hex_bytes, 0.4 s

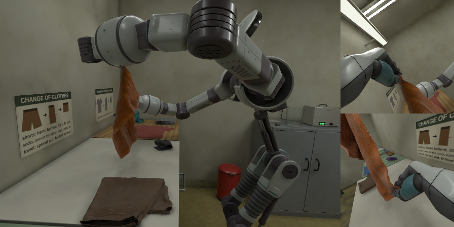R -248 261 1102, 47 69 -55, -73 -5 -68, 0, tips 22 46 154, 30 63 155, 6 64 154. L -235 -86 958, 12 54 83, -5 84 -54, 0, tips 23 -47 154, 31 -65 156, 9 -59 154. Base. Camera 1291, 0 16 99, 100 -2 0

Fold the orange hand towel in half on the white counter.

8856DE66064D5E08F1FFF80080080080080080080080080084089F72F7EC5F9678FFF800800800800800800800800800800800800
